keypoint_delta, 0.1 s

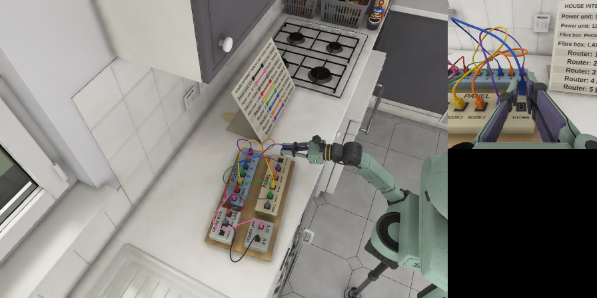R 189 1071 819, -91 26 32, 33 0 95, 12. Base. Camera 1197, -5 79 61, 100 6 0

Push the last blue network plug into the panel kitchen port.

R499520499502496513495495491 B500500500
